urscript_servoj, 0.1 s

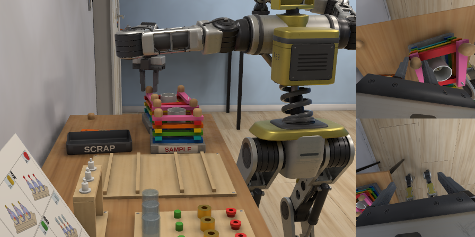R joints 103 20 -85 98 -76 97 -101, 402 -31 242, 0 0 -100, 0 -100 0, 110. L joints 113 100 -112 122 87 -92 -6, 295 425 123, 0 0 -100, -48 -88 0, 36. Torso joints 376. Base. Camera -1422 656 509, 94 -19 -28, -19 -98 1
servoj([1.8062, 0.3532, -1.4917, 1.7041, -1.3284, 1.6976, -1.7660]) # right
rq_move(0) # right
servoj([1.9653, 1.7432, -1.9583, 2.1315, 1.5157, -1.6081, -0.1002]) # left
rq_move(172) # left
set_torso([0.376])
set_base([0.000, 0.000, 0.0000])

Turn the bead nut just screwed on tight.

servoj([1.8070, 0.3531, -1.4910, 1.7030, -1.3277, 1.6986, -1.7666]) # right
servoj([1.9466, 1.7411, -1.9411, 2.1307, 1.5188, -1.6053, 0.3712]) # left
